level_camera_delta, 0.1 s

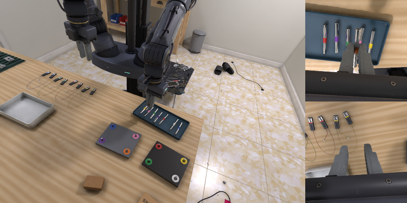R -235 331 586, 0 100 0, 86 0 -51, 26. L 35 471 481, 0 100 -1, -86 0 51, 7. Camera 548, 7 69 72, 100 -10 0

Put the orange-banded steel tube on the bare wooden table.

R500500500 L452501523500500500493
